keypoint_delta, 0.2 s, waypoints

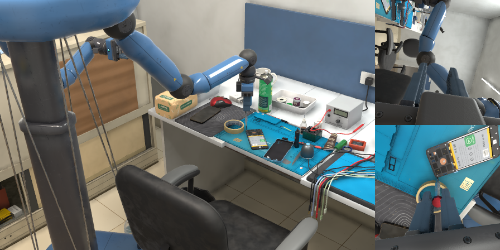R 215 898 1749, 0 100 0, -10 0 -100, 16. L -273 677 1884, 86 1 -52, 0 -100 -1, 35. Base. Camera 1774, -2 49 87, 100 4 0

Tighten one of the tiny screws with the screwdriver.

R501504501507501481492501518 L501500501501501499501501499 B500500500
